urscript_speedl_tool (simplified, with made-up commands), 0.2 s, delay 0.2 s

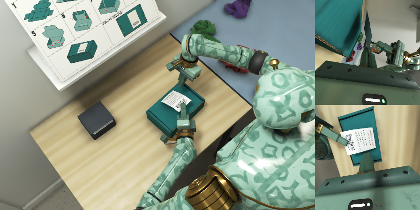R 67 1076 643, -18 97 -18, -71 1 71, 0. L 74 1116 555, 1 13 99, -13 -98 13, 0. Base. Camera 1253, -3 89 45, 100 3 0

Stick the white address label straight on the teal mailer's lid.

right: speedl(in_tool([0.062, 0.054, 0.160, 0.00, 0.00, 0.00]), a=5)
right: rq_move(254)
left: speedl(in_tool([0.003, -0.080, 0.005, 0.00, 0.00, 0.00]), a=5)
left: rq_move(255)
set_base([0.000, 0.000, 0.00])
